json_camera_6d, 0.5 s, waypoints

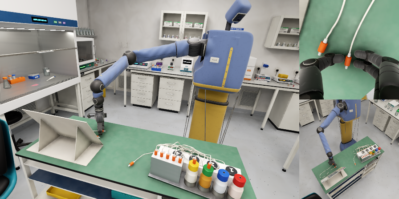R -371 245 1216, -5 93 38, -25 -38 89, 24, tips 0 -24 158, 15 23 160, -15 23 160. Base. Camera 718, 6 -92 -38
{"arm": {"position": [-0.371, 0.245, 1.216], "rotation": [-0.968, 0.043, -0.248, -0.245, -0.377, 0.893], "gripper": 0.024, "thumb": [0.000, -0.024, 0.158], "index": [0.015, 0.023, 0.160], "middle": [-0.015, 0.023, 0.160]}, "base": [0.000, 0.000, 0.000]}

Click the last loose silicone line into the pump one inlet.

{"arm": {"position": [-0.371, 0.246, 1.216], "rotation": [-0.968, 0.044, -0.247, -0.246, -0.377, 0.893], "gripper": 0.013, "thumb": [0.000, -0.019, 0.158], "index": [0.015, 0.016, 0.160], "middle": [-0.015, 0.016, 0.160]}, "base": [0.000, 0.000, -0.001]}
